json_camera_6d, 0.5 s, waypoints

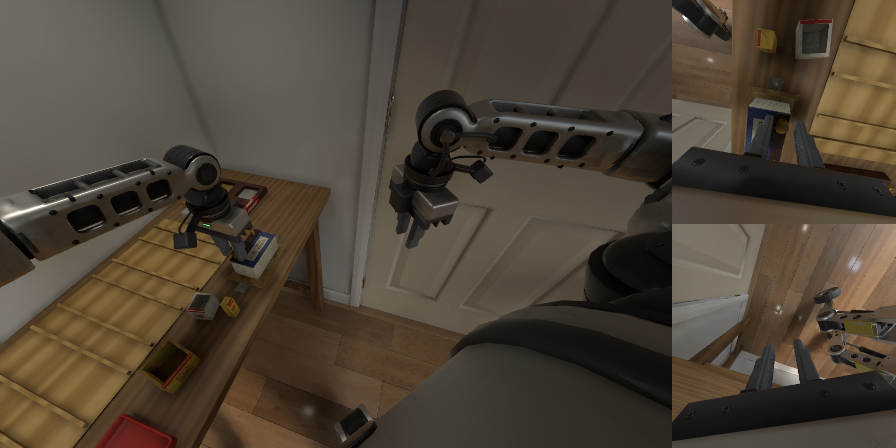R 133 20 448, 0 71 71, 31 67 -67, 27. L -222 61 521, 0 71 71, -94 -24 24, 30. Base. Head -31 45. Camera 486, 0 -71 -71
{"right": {"position": [0.133, 0.020, 0.448], "rotation": [0.949, -0.221, 0.224, 0.315, 0.672, -0.670], "gripper": 0.027}, "left": {"position": [-0.222, 0.061, 0.521], "rotation": [-0.336, 0.669, -0.663, -0.942, -0.236, 0.239], "gripper": 0.030}, "base": [0.000, 0.000, 0.000], "head": [-0.542, 0.787]}

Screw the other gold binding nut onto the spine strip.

{"right": {"position": [0.133, 0.020, 0.448], "rotation": [0.949, -0.221, 0.224, 0.315, 0.672, -0.670], "gripper": 0.027}, "left": {"position": [-0.237, 0.064, 0.483], "rotation": [-0.046, 0.710, -0.703, -0.999, -0.031, 0.034], "gripper": 0.030}, "base": [0.000, 0.000, 0.000], "head": [-0.541, 0.787]}
